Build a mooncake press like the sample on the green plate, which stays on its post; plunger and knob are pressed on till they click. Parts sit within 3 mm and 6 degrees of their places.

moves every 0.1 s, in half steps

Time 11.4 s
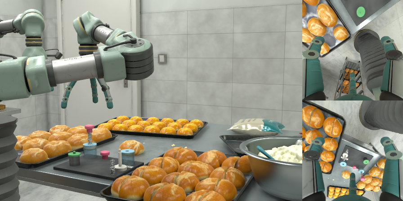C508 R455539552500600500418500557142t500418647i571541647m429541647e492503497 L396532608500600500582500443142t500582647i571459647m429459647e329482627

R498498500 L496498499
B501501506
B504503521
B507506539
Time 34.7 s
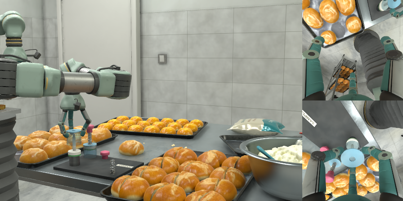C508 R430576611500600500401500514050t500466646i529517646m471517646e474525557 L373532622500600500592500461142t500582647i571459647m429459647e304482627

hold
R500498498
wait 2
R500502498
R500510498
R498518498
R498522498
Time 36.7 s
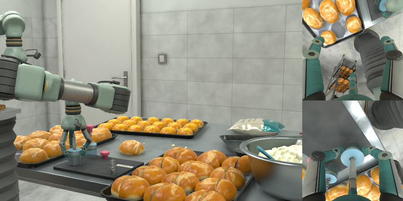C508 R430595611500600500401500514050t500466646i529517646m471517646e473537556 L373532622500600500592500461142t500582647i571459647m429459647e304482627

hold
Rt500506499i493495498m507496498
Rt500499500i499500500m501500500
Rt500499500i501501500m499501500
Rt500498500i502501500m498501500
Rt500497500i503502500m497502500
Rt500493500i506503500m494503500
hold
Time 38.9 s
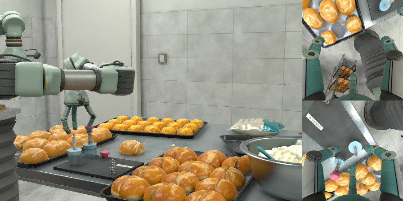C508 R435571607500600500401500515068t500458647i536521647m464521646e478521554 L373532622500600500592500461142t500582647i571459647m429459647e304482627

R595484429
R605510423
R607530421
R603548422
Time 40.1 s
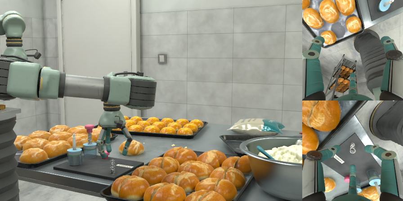C508 R469588583500600500401500514068t500458647i536521647m464521646e493527517 L374532622500600500592500461142t500582647i571459647m429459647e304482627

hold
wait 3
R494496499
hold
hold
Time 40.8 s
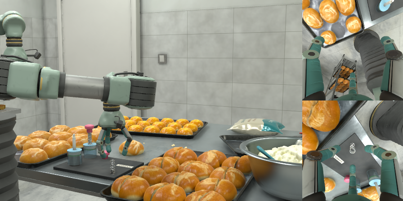C508 R469588583500600500401500514068t500458647i536521647m464521646e493527517 L374532622500600500592500461142t500582647i571459647m429459647e304482627

hold
hold
R498510500t500508500i493496500m507496500
R498522500t500512500i490494500m510494500
R498532500t500512500i490494500m510494500
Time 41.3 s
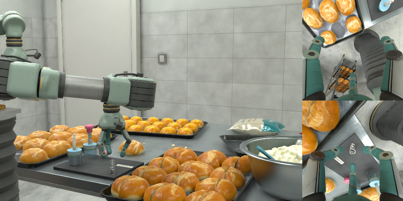C508 R469590583500600500401500514051t500467647i529517647m471517647e493528517 L374532622500600500592500461142t500582647i571459647m429459647e304482627

R498534500t500502500i498499500m501499500
R498534500t500510497i487492496m513492496
R496532499t500504500i497498500m503498500
R496530497t500503501i497499501m503498501
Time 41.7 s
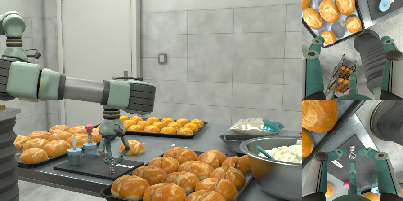C508 R469596583500600500401500514034t500474646i522512646m478512645e493531517 L374532622500600500592500461142t500582647i571459647m429459647e304482627

R498526498t500509497i488493495m512493495
R498518498t500501500i499500500m501500500
Rt500498501i503502501m497502501
hold
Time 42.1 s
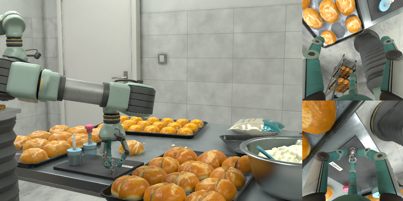C508 R469599583500600500401500514031t500475646i520512646m480512646e492533517 L374532622500600500592500461142t500582647i571459647m429459647e304482627

hold
hold
Rt500505500i497498500m503498500
hold
Rt500505500i496498500m503498500
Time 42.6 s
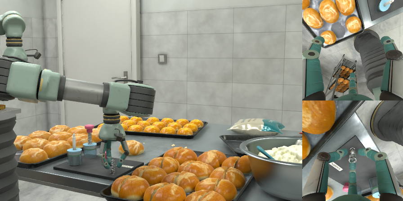C508 R469599583500600500401500514029t500478647i520512646m480512646e492533517 L374532622500600500592500461142t500582647i571459647m429459647e304482627

Rt500505500i496498500m503498500
Rt500505500i496498500m503498500
Rt500505500i496498500m504498500
Rt500505500i496498500m504498500
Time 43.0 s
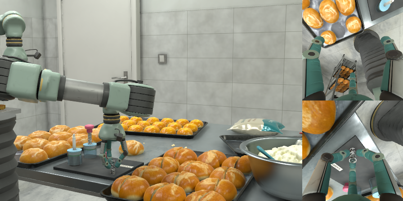C508 R469599583500600500401500514019t500484647i516509646m483509646e492533517 L374532622500600500592500461142t500582647i571459647m429459647e304482627

Rt500505500i496498500m504498500
Rt500503500i496497500m504498500
Rt500502499i497498499m502499499
Rt500506497i493496496m506496496
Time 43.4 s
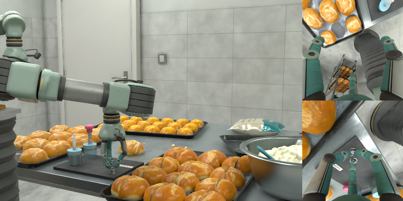C508 R469599583500600500401500514015t500487647i514508647m485508647e492533517 L374532622500600500592500461142t500582647i571459647m429459647e304482627

Rt500509495i489494493m510494494
R498490500
R496474499
R496448499i491494495
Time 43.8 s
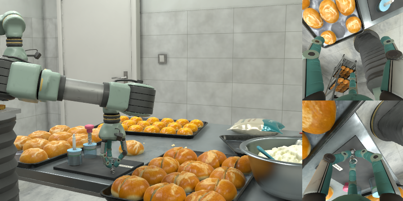C508 R469598583500600500401500514013t500488646i513508646m486508646e493532517 L374532622500600500592500461142t500582647i571459647m429459647e304482627

R494420501502502500500
R487396508502504500500
R473380516500508500500
R453376529500510500500
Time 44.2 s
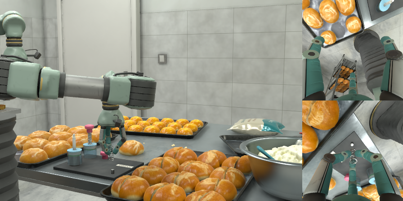C508 R467584584500600501401499516013t500488646i513508646m486508646e493526518 L374532622500600500592500461142t500582647i571459647m429459647e304482627

R433382543500512500500
R415400556500514500500
R401420566500514500500
R390442575500514500500
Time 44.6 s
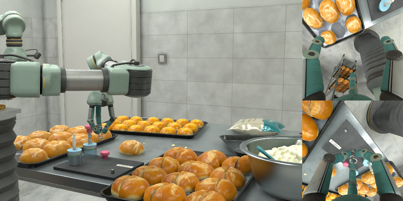C508 R456568592500600501403499523013t500488646i513508646m486508646e490519531 L374532622500600500592500461142t500582647i571459647m429459647e304482627

R383460580500514500500
R383478578500512500500
R392492573500510500500
R410504559500508500500
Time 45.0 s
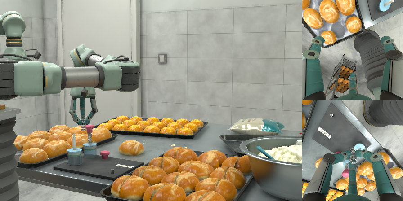C508 R439564605500600500405500530013t500488646i513508646m486508646e481517550 L374532622500600500592500461142t500582647i571459647m429459647e304482627

R435512543
R458514526
hold
hold
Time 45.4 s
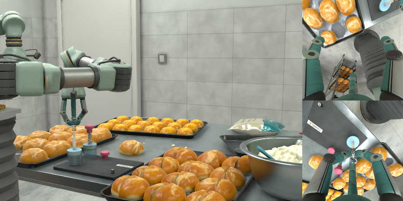C508 R430566611500600500405500532013t500488646i513508646m486508646e475519557 L373532622500600500592500461142t500582647i571459647m429459647e304482627

hold
hold
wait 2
R500498498i490495495m510494495
hold
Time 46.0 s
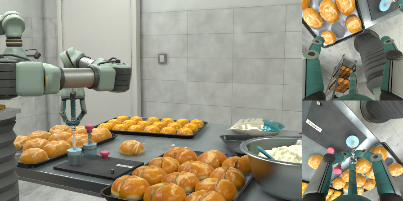C508 R430566611500600500405500532013t500488646i513508646m486508646e474519558 L373532622500600500592500461142t500582647i571459647m429459647e304482627

hold
R501504496
R501510494
R501518496
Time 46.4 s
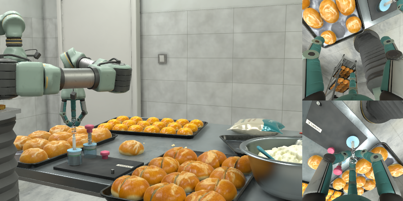C508 R430567611500600500405500532013t500488646i513508646m486508646e475519557 L373532622500600500592500461142t500582647i571459647m429459647e304482627

R501522496
R500524498
R498526498
R498532498
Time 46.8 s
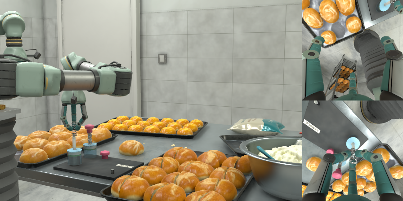C508 R430571611500600500405500532013t500488646i513508646m486508646e475522557 L373532622500600500592500461142t500582647i571459647m429459647e304482627

R498538498
R498548498
R498554498
R498554498
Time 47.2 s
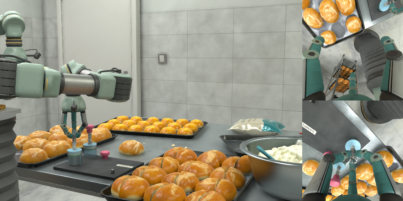C508 R430579611500600500405500532013t500488646i513508646m486508646e475527556 L373532622500600500592500461142t500582647i571459647m429459647e304482627

R498546498
R498530498
R498516498
hold
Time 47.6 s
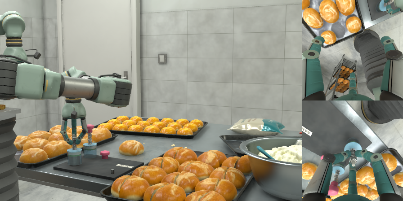C508 R430584611500600500405500532012t500488646i513508646m486508646e474531556 L373532622500600500592500461142t500582647i571459647m429459647e304482627

hold
hold
Rt500504498i495497498m506497498
Rt500501500i499500500m501500500
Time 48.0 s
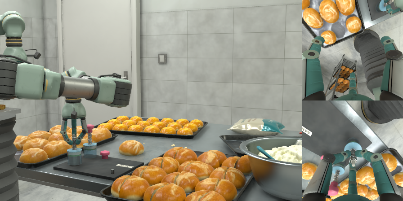C508 R430584611500600500405500532013t500487646i513508646m486508646e474531556 L373532622500600500592500461142t500582647i571459647m429459647e304482627

Rt500499500i501501500m499501500
Rt500497500i502501500m498501500
Rt500496500i503502500m497502500
Rt500490500i507504500m493504500
Rt500490500i507504500m493504500
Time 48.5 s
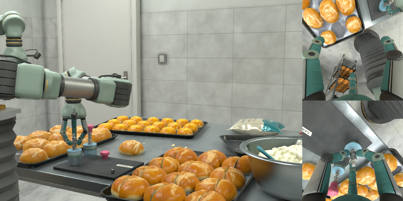C508 R430584611500600500405500532023t500481647i517511646m482510646e474531556 L374532622500600500592500461142t500582647i571459647m429459647e304482627

Rm496502500
Ri503501500
hold
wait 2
R500482498t500492500i507504500m493505500
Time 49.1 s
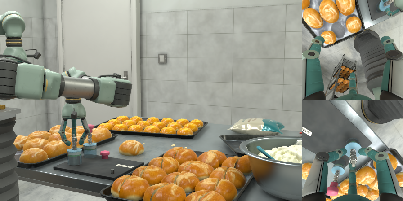C508 R430584611500600500405500532035t500474647i522513646m478512646e474531556 L373532622500600500592500461142t500582647i571459647m429459647e304482627

R500462498t500490500i509505500m491505500
R498432498i507504500
R500408498
R506396499m499501500
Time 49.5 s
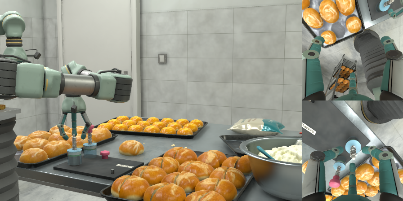C508 R431577611500600500405500532054t500465647i530518646m469517646e475526556 L374532622500600500592500461142t500582647i571459647m429459647e304482627

R520396499500498500500
R546416505500496500500
R573442515
R594478534500494500500
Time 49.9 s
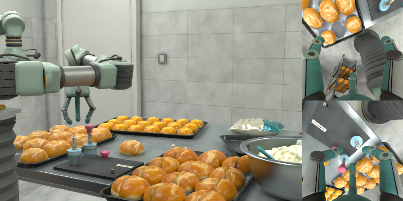C508 R436563612500600500405500530054t500464647i530518646m469518646e477516555 L373532622500600500592500461142t500582647i571459647m429459647e304482627

R603510554500494500500
R595542571500492498500
R581568583500492498500
R559590582500492498500
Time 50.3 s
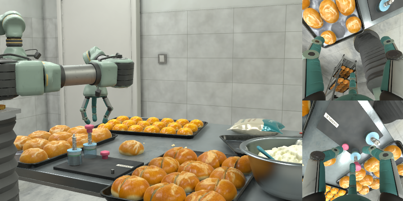C508 R451567621499600500404499527054t500464647i530518646m469518646e476516556 L374532622500600500592500461142t500582647i571459647m429459647e304482627

R539604577502492498500
R522608554
R509604534
R502588514
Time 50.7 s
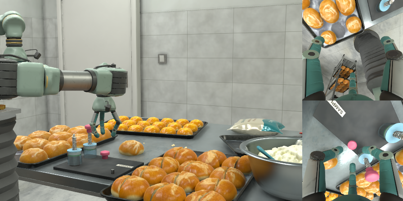C508 R457583632500600500403500524054t500464647i530518646m469518646e470524562 L373532622500600500592500461142t500582647i571459647m429459647e304482627

R499568504
R498542500
hold
hold
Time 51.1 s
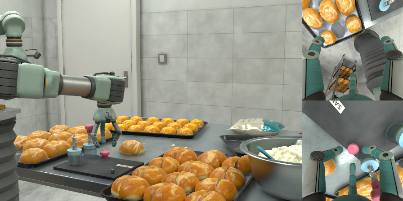C508 R457592633500600501403500523054t500464647i530518646m469518646e469530562 L374532622500600500592500461142t500582647i571459647m429459647e304482627

hold
hold
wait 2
R498514498
R496530497
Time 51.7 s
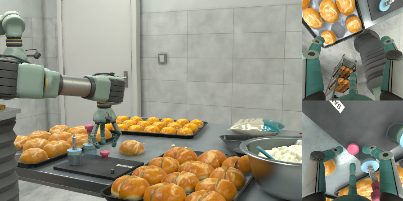C508 R457593633500600501403500523054t500464647i530518646m469518646e469530562 L373532622500600500592500461142t500582647i571459647m429459647e304482627

R496546497
R497546495
R498534498
hold
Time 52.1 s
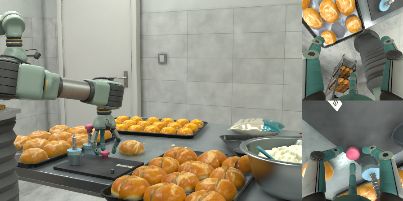C508 R457600633500600501403500523054t500464647i530518646m469518646e468534562 L373532622500600500592500461142t500582647i571459647m429459647e304482627

hold
hold
hold
Rt500505500i496497500m504498500
hold
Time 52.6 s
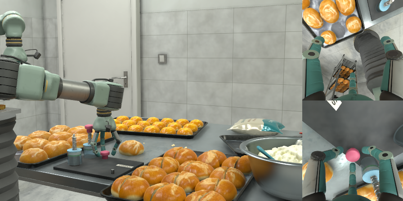C508 R457601633500600501403500523050t500467647i529517646m471517646e468535562 L373532622500600500592500461142t500582647i571459647m429459647e304482627

Rt500505500i496498500m504498500
Rt500505500i496498500m504498500
Rt500505500i496498500m504498500
Rt500505500i496498500m504498500
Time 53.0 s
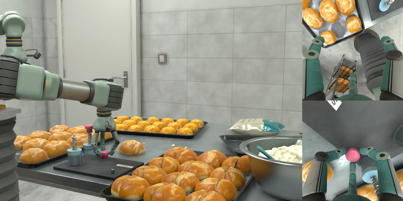C508 R457601633500600501403500523039t500473647i524514646m476514646e468535562 L373532622500600500592500461142t500582647i571459647m429459647e304482627

Rt500505500i496498500m504497500
Rt500505500i496498500m504497500
Rt500501500i500499500m504497500
Rt500507497i492495497m508496497
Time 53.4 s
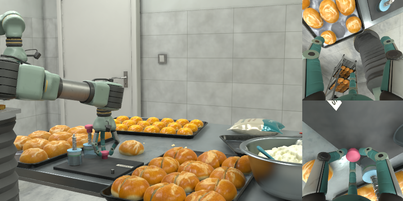C508 R457601633500600501403500523033t500476647i522513647m479512647e468535562 L373532622500600500592500461142t500582647i571459647m429459647e304482627

Rt500521490i475485486m524486486
Rt500527485i467481478m530482479
R499488496
R499474496t500525487i469482479
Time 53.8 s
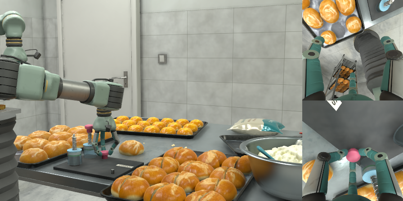C508 R457601633500600501403500523029t500479646i521513646m481512646e468535562 L374532622500600500592500461142t500582647i571459647m429459647e304482627

R499448494t500524487
R498420488
R494396475498500500500
R486380459
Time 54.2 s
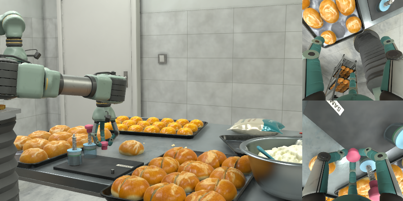C508 R456589631500600501403500523029t500479646i521513646m480512646e470529561 L374532622500600500592500461142t500582647i571459647m429459647e304482627

R474378442e535438469
R458384427e536448463
R439400418t500527484i466479474m533481476
R418420415t500530482i463477470m536479472
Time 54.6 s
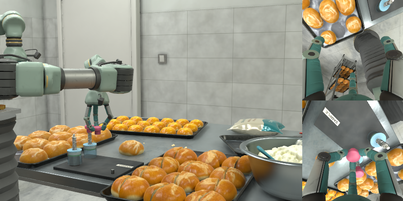C508 R450572620500600501403500523029t500479646i520513646m481512646e476520555 L374532622500600500592500461142t500582647i571459647m429459647e304482627

R402444425t500533479i460476465m539478467
R393468442
R403488461
R424502479t500530481i462477469m536479471
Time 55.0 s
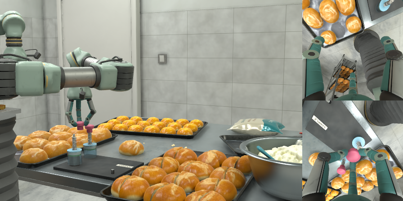C508 R435567611500600500403500523028t500479645i521512646m481512645e477518555 L373532622500600500592500461142t500582647i571459647m429459647e304482627

R451508489t500525486i467480476m531482478
R474506496t500523488i469481479m529483481
hold
hold
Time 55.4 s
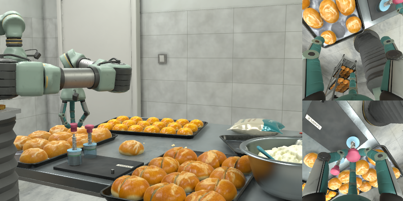C508 R430568611500600500403500523029t500479646i521512646m481512646e475519557 L374532622500600500592500461142t500582647i571459647m429459647e304482627

hold
R498498498
hold
R498500498
R498506500
R498510500
R498514500
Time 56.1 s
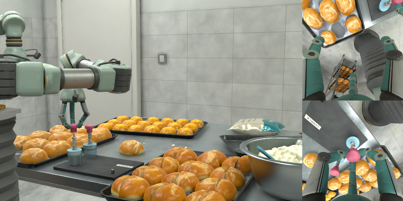C508 R430569611500600500403500523029t500479646i521512646m481512646e475520558 L373532622500600500592500461142t500582647i571459647m429459647e304482627

R498514498
R498516498
R498516498
R500516498
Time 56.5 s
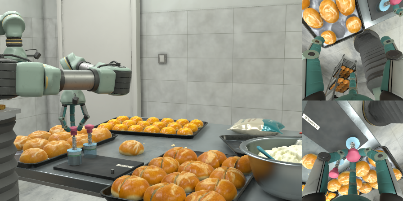C508 R430572611500600500403500523029t500479646i521512646m481512646e474522557 L373532622500600500592500461142t500582647i571459647m429459647e304482627

R500514498
hold
R498502498
Rt500527485i465480474m532481476
Rt500530482i462478469m536480472
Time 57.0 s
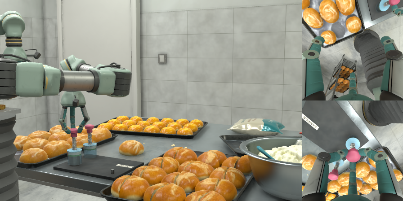C508 R430573611500600500403500523028t500479646i521512646m481511646e475523557 L373532622500600500592500461142t500582647i571459647m429459647e304482627

Rt500533479i460476465m539478467
hold
R498506498
R498512498
R498520498
R498528498
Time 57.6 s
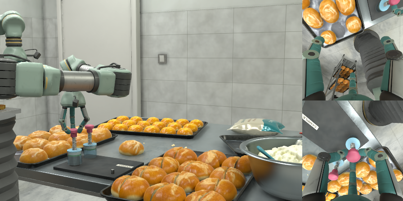C508 R430573611500600501403500523028t500479645i520512645m481511645e475523557 L373532622500600500592500461142t500582647i571459647m429459647e304482627

R498530498
Rt500533479i460477467
R498524498
R498518498
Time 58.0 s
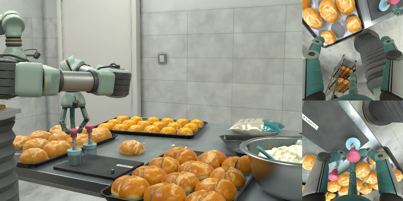C508 R430574611500600501403500523028t500479645i520513645m481511645e474524557 L373532622500600500592500461142t500582647i571459647m429459647e304482627

R498512498
R498506498
R498502498
hold
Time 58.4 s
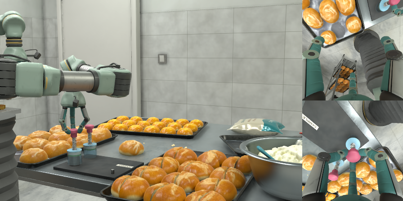C508 R430574611500600500403500523028t500479645i520513645m481511645e474523557 L374532622500600500592500461142t500582647i571459647m429459647e304482627

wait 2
Rt500526485i468481478m531482478
Rt500509496i488493495m512493495
Rt500499500i500500501m499500500
Rt500498500i501501500m499501500
Rt500498500i502501500m498502500
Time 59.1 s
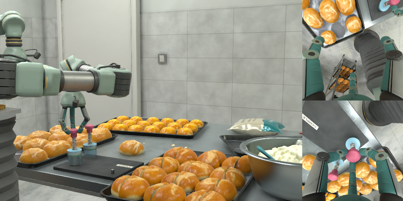C508 R430574611500600500403500523033t500477646i522513646m479512646e474523557 L373532622500600500592500461142t500582647i571459647m429459647e304482627

Rt500497500i503502500m497502500
Rt500489500i509505500m491505500
Rt500488500i509505500m491505500
Rt500493501i505503501m494503501
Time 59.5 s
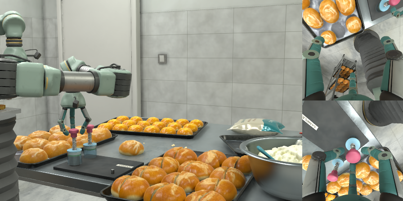C508 R430574611500600500403500523050t500467646i530517646m472517646e474524557 L374532622500600500592500461142t500582647i571459647m429459647e304482627

hold
R498494498i500499500
R498480498
R499462496
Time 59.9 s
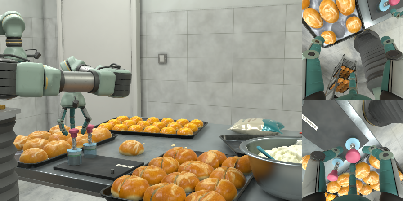C508 R430574611500600500403500523054t500465647i531518647m469518647e474523557 L373532622500600500592500461142t500582647i571459647m429459647e304482627

R492436489
R483416477
R466412457
R454420441
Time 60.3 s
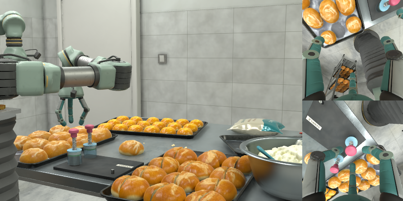C508 R428563609500600500403500523054t500465647i531517646m469518647e475516557 L374532622500600500592500461142t500582647i571459647m429459647e304482627

R451442436
R460464445
R473482464
hold
